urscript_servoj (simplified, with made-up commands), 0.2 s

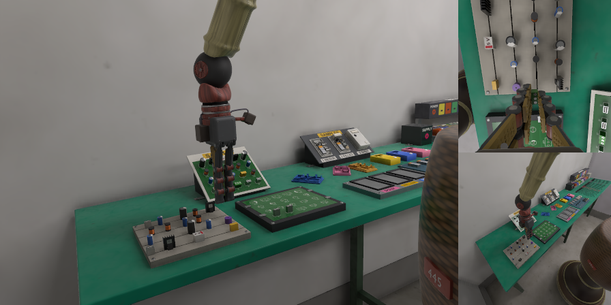R joints 32 27 35 88 0 30 -62, 516 -302 873, 0 -1 -100, 50 -87 1, 10. Torso joints 287. Base. Camera 439 401 1111, 8 -98 -20, -100 -6 -7
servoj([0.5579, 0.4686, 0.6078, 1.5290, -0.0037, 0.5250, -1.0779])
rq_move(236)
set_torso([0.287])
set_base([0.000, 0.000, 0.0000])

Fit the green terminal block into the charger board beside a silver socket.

servoj([0.6169, 0.3889, 0.6406, 1.6224, 0.0048, 0.4899, -1.1522])
rq_move(242)
set_base([0.000, 0.000, 0.0001])
